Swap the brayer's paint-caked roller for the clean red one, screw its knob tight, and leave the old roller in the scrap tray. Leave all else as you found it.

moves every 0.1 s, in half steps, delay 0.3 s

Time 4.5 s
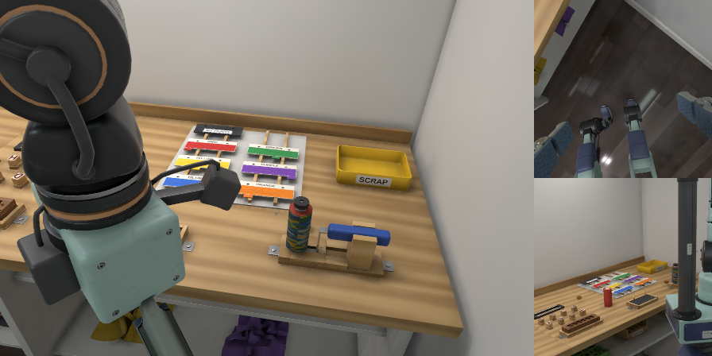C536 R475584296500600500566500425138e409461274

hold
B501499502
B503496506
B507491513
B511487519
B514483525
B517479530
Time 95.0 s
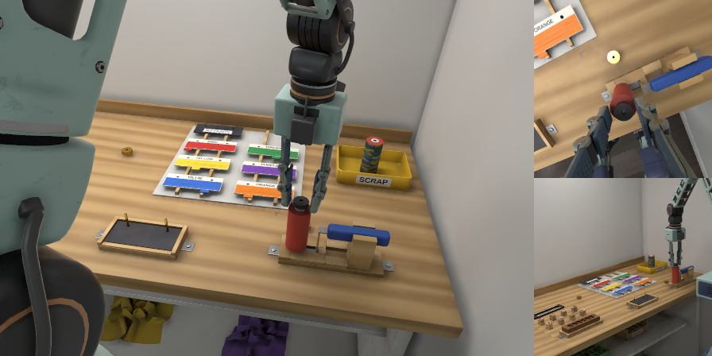C536 R519600376500600500599500488037e486470321

R500500500500394500500
R498500500500392500500
R500500500500390500500
R500500500500394500500
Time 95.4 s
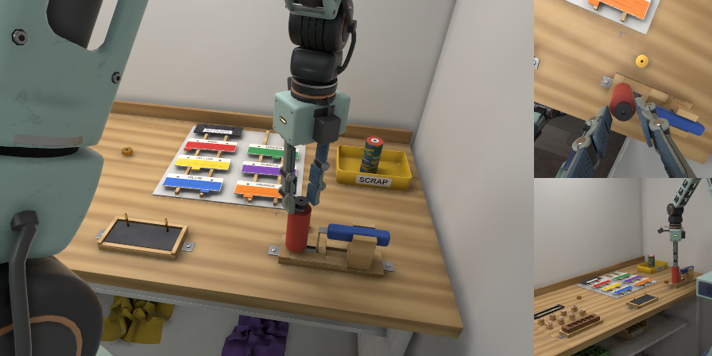C536 R519600376500600500576500565037e492471318

R500500500500392500500
R500500500500392500500
R500500500500392500500
R500500500500394500500
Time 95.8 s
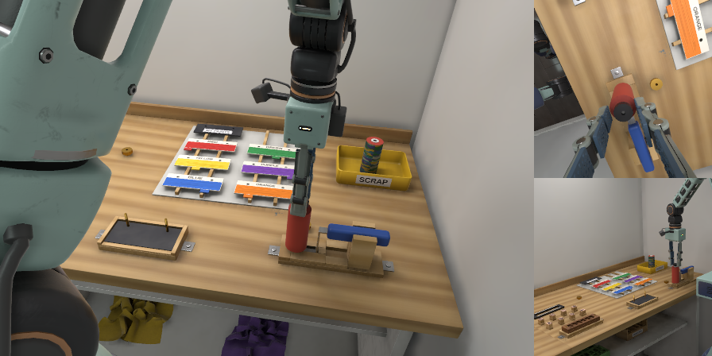C536 R519600376500600500504500600037e497472315

R500500500500404500500
R500500500500418502500
R500500500500452502500
hold
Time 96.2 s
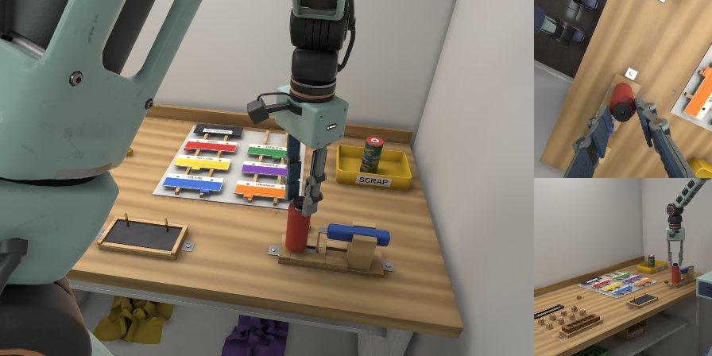C536 R519600376501600500430501572037e503473312

hold
R500500500500500500477
hold
hold
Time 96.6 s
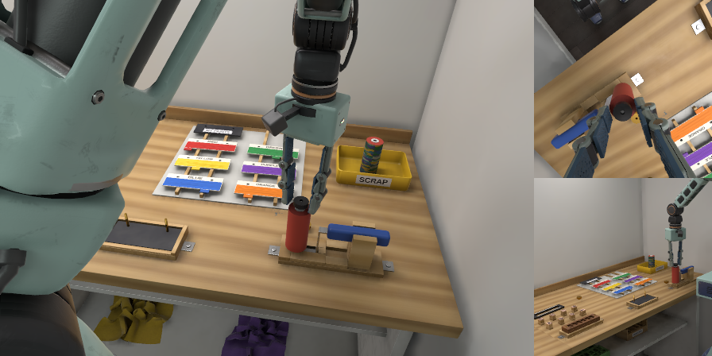C536 R519600376500600500412500548037e505474310

hold
hold
hold
R498500500500506500500
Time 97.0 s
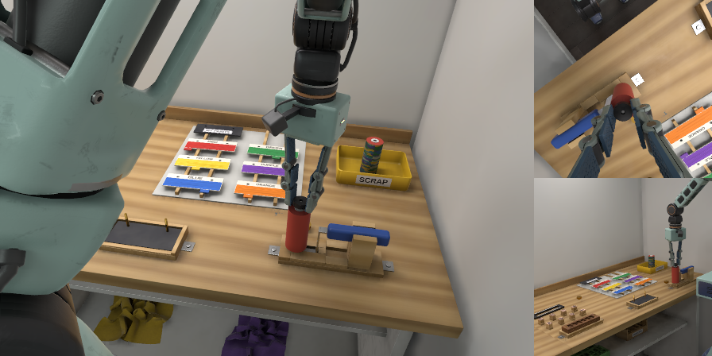C536 R519600376500600500412500548025e505474310

R498500500500536500500
R500500500500568500500
R500500500500590500500
R498502500500602500500
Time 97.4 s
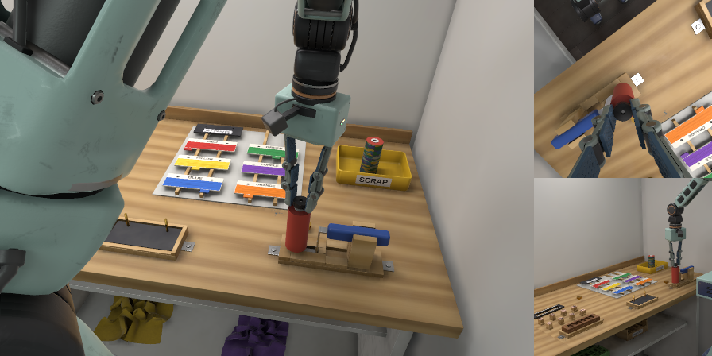C536 R519600376500600500415500552025e504474311

R498502500500608500500
R500502500498608500500
R500502500498608500500
R500502500500606500500
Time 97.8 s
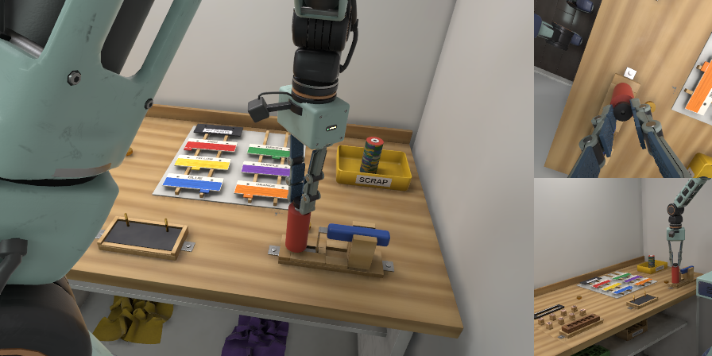C536 R519600376500600500470500595025e498472314

R500502498500608500500
R500502500500608500500
R498502500498608500500
R498502500498610502500
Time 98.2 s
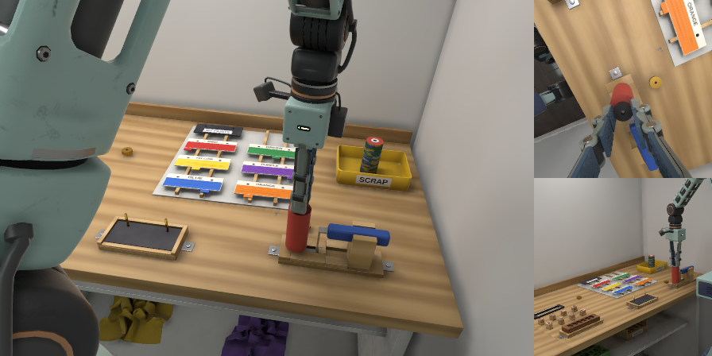C536 R519600376500600500549499587025e492471317

R500502500500608502500
R500502498500608502500
R498502500500608500500
R498502500500608502500
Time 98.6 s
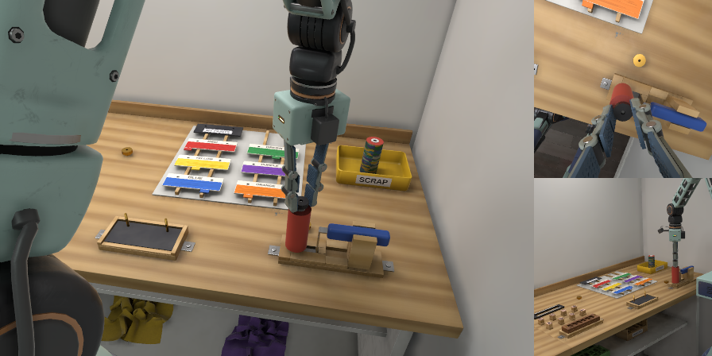C536 R519600376500600500597500523025e487470320

R500502500500608502500
R498502500500610502500
R498502500500606500500
R498502500500606500500
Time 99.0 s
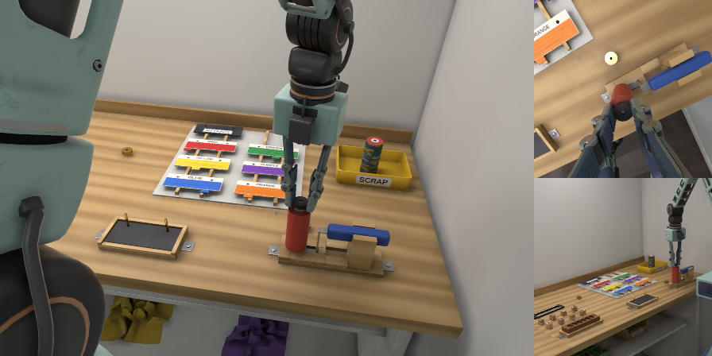C536 R519600376500600500583500444025e481471324

R500502500500608502500
R500502500500608502500
R500502500500606500500
R498502500500608500500
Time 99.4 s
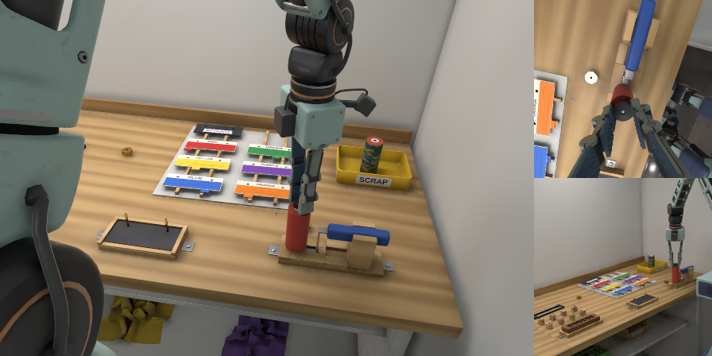C536 R519600376501600500514500401025e476471327

R498502500500610500500
R500502500500606500500
R500502500500606500500
R500502500500606500500
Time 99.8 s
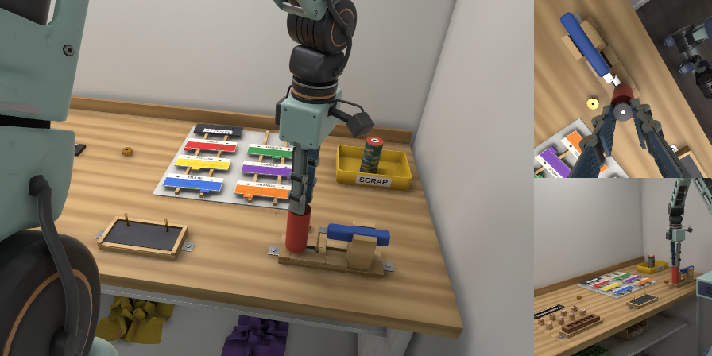C536 R519600376500600500445500416025e472473330

R500502500500610500500
R500502500500606500500
R500502500500598500500
R498502500498584500500
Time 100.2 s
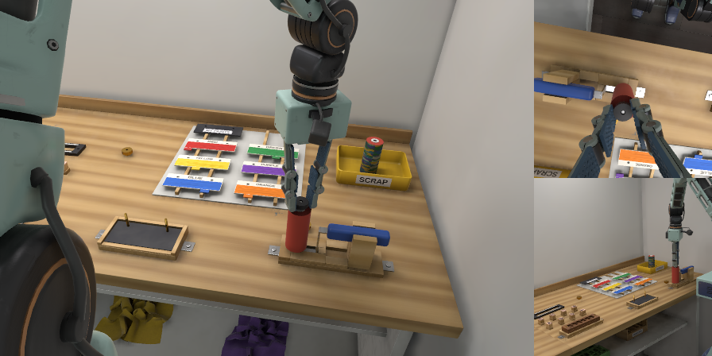C536 R519600376500600500400500492025e464476335

R500502500498550500500
hold
R502502498500506500500
hold
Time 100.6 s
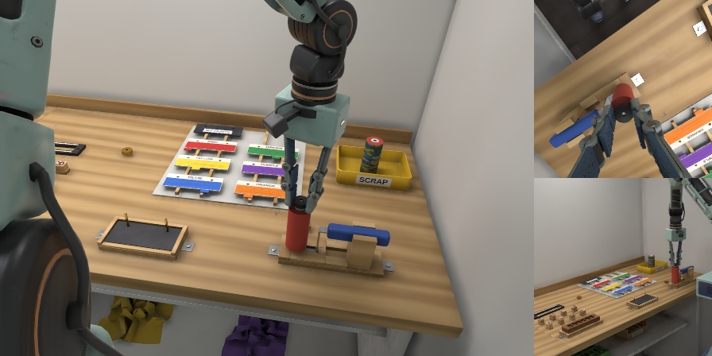C536 R519600377500600500416500555025e459478338

R502502498500502500521
hold
hold
hold
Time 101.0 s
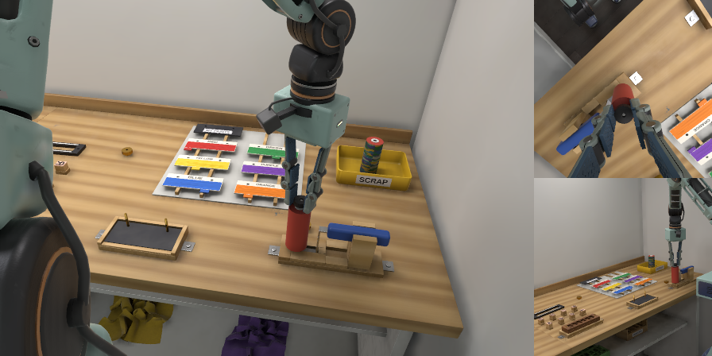C536 R519600377500600500418500557025e459478338

R500496502500502500514
R500482500
R498464498500500500540
R492442489500500500540
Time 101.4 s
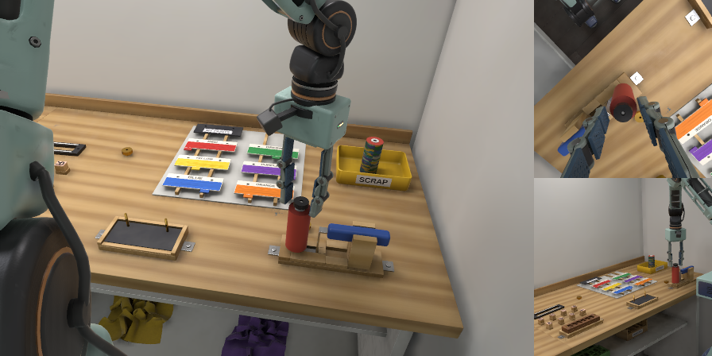C536 R519600376500600500419500558047e459479338

R486430476
R473438451
R462454433
R457464427
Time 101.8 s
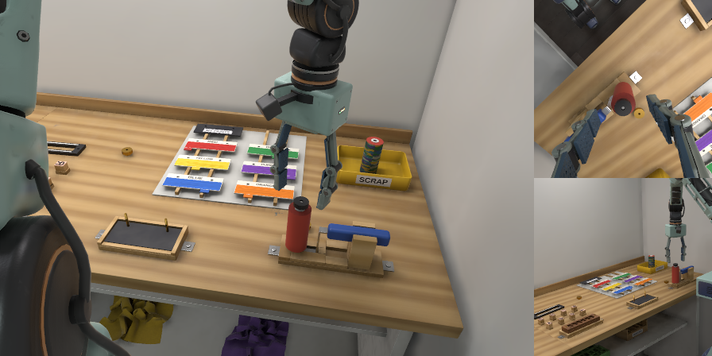C536 R519593376500600500419500558077e457475334

R460470433e484464415
R471478450e480480442
R479486469e480492471
R490494485e486498490
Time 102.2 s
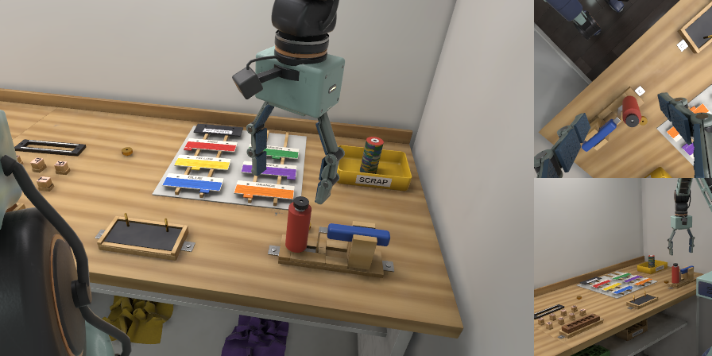C536 R510581361500600501419500558100e453462310

hold
hold
R500500500
hold
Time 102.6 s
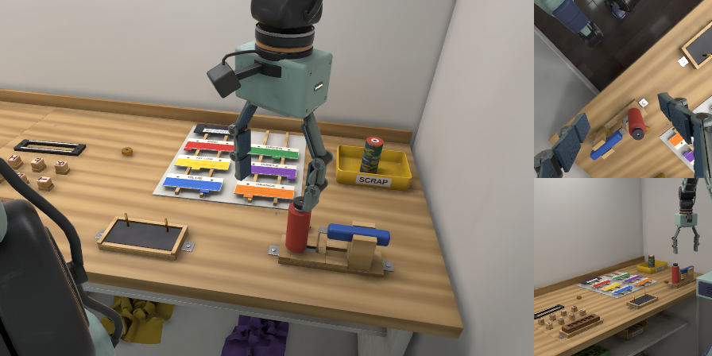C536 R506578355500600501419500558100e450461306

hold
hold
hold
hold
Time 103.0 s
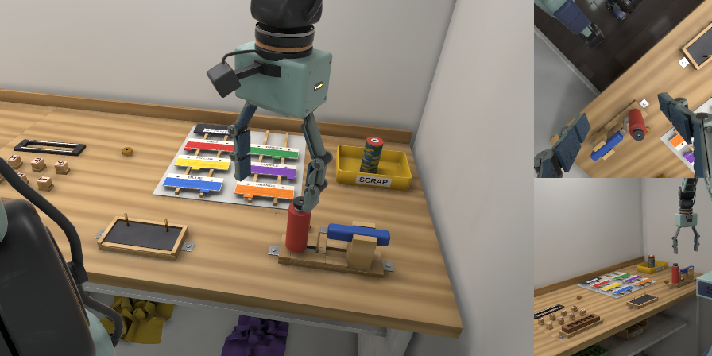C536 R506578355500600500419500558100e450461306

hold
hold
hold
hold
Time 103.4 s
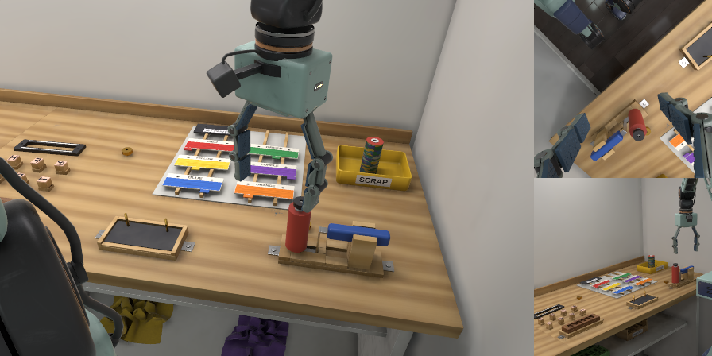C536 R506578355500600500419500558100e450461306

hold
hold
hold
hold
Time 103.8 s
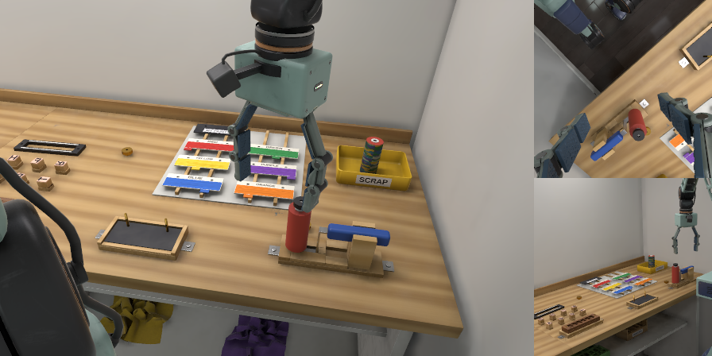C536 R506578355500600500419500558100e450461306

done
